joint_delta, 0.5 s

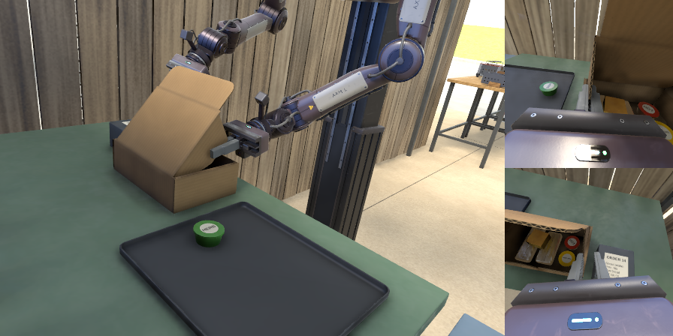R joints -24 29 -17 112 -2 -34 12, 449 -183 172, 71 17 -68, 37 -91 16, 20. L joints -2 4 -61 60 68 2 33, 457 80 116, 97 17 -18, 17 -98 2, 2. Torso joints 946. Base. Camera 866 729 408, -58 -72 -39, -80 58 11

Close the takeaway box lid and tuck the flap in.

R522622552547346488486505 L500501500501498500501498 B500500500
